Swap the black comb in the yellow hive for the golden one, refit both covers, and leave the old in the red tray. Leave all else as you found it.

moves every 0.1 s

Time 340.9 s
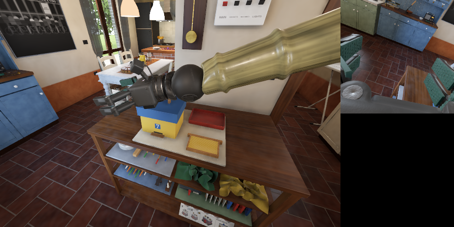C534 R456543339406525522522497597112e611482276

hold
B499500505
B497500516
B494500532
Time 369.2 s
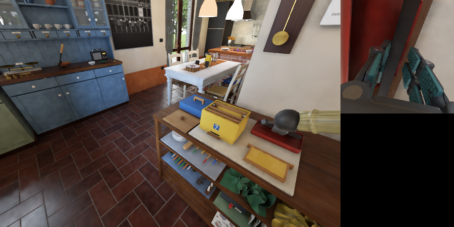C534 R647614385554563555544423545034e659520256

R497512497495500505504e501503502
R498512498492500507500e499501503
R499511500490500509506
R501510502489500511500
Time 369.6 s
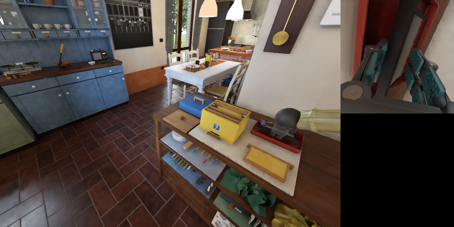C534 R646619384547574547552433553044e659520257

R502508503487500513515
R502507503484500516500
R501505502483500517500
R500503500489500512500
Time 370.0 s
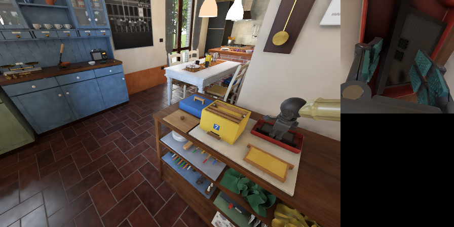C534 R648622386529591529564459565059e659523261

R499500500
hold
hold
R497490497
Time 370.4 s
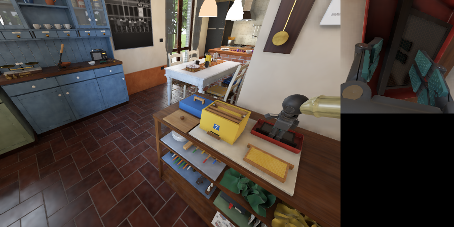C534 R648622386525593526566464566059e659524261

R494481493499500500500
R491474483498500501500
R488475471497500503500
R489485457494500506500
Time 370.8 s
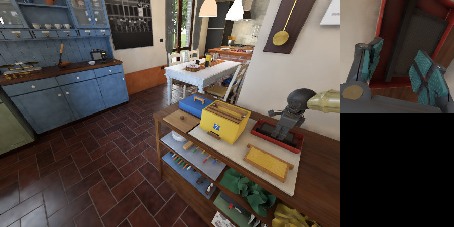C534 R644613378523594524567467567059e660519254

R491498445491500509472
R492506440490500510500
R491508438490500510500
R491507440490500509500
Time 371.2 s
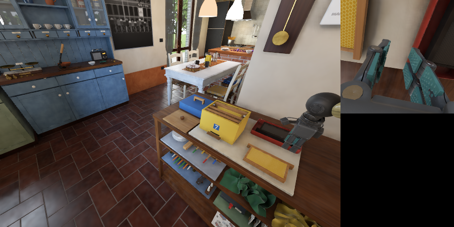C534 R640614353510599511570485570031e667523235

R492506447490499508500
R494505460492500507500
R496504474495500505500
R498502487497500502500
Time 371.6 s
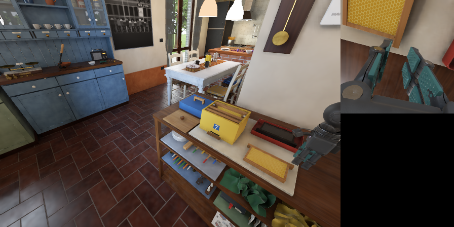C534 R638616336500600502571498571031e672529222

hold
hold
R499500500
R499501499
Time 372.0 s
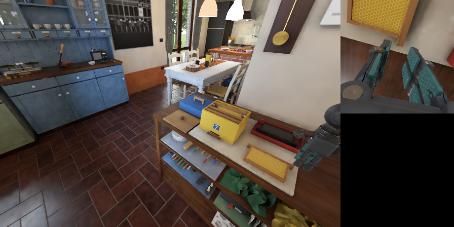C534 R638616334500600500571499571031e672529222

R501507500
R502514500
R502518500
R501518499
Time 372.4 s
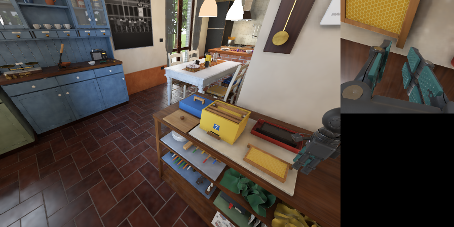C534 R638621334500600500571500571031e672531223

R500516500
R500514500
R500508500
hold
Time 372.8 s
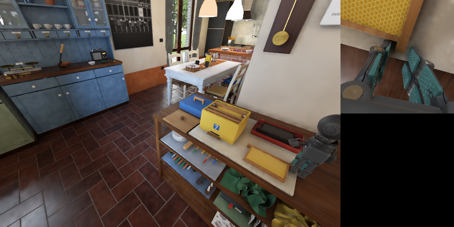C534 R639627334500600500571500571032e673532224

hold
R499499500500500500468
hold
hold
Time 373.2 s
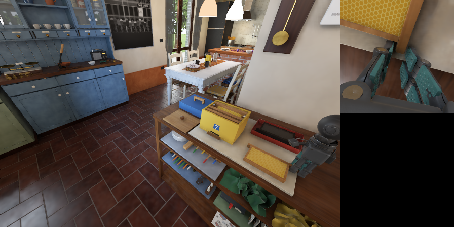C534 R639627334500600500571500571024e673532224

hold
hold
hold
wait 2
R499494501503500497500
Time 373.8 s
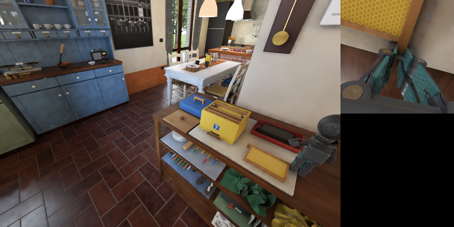C534 R639627334501600501571499571013e673532224

R500488502507499493500
R501482504512497489500
R501477507517494486500e502501478
R502475510520492484500
